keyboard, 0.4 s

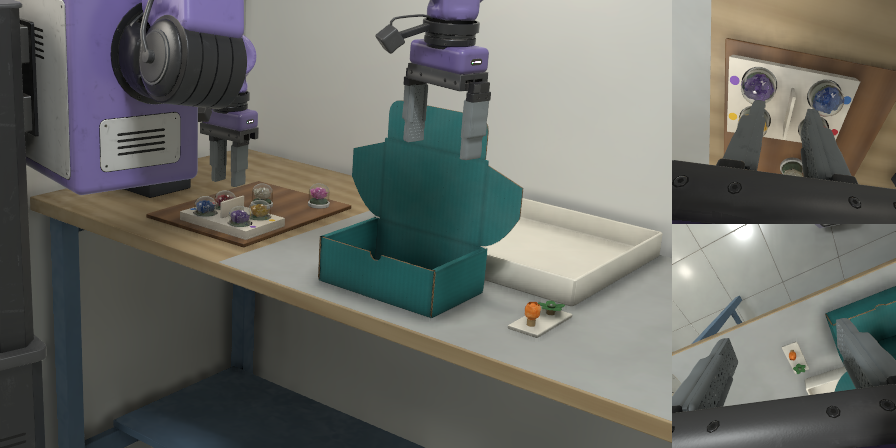R 150 311 1316, 0 100 0, -62 0 79, 94. L -166 511 1813, 0 100 1, -80 0 60, 36. Base. Camera 614, 1 31 95, 100 -5 0

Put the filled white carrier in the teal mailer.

L> a3 r2 w2 x6
